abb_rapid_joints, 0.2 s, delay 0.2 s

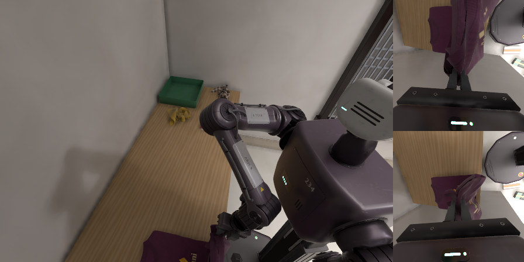R joints 112 -9 -116 120 -70 -7 144, 330 11 327, 32 -11 -94, -89 31 -34, 10. L joints -17 -9 1 136 -1 -100 67, 396 200 327, 33 -11 -94, -89 30 -35, 7. Torso joints 939. Base. Camera 478 271 1145, -10 -70 -70, -99 12 2
T_ROB_R: MoveAbsJ [111.9,-8.6,-116.4,119.7,-70.2,-6.5,144.0], vmax, fine, tool0;
T_ROB_R: g_MoveTo 10.2;
T_ROB_L: MoveAbsJ [-17.4,-9.1,1.4,136.4,-0.8,-99.8,66.8], vmax, fine, tool0;
T_ROB_L: g_MoveTo 6.8;
Set_torso [938.9];
Set_base [0.0,0.0,0.0];

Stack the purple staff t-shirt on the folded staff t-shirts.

T_ROB_R: MoveAbsJ [107.8,-9.3,-119.2,117.1,-69.6,-10.2,142.5], vmax, fine, tool0;
T_ROB_R: g_MoveTo 6.6;
T_ROB_L: MoveAbsJ [-18.9,-9.0,1.2,133.5,0.7,-95.5,65.1], vmax, fine, tool0;
T_ROB_L: g_MoveTo 4.5;
Set_torso [939.8];
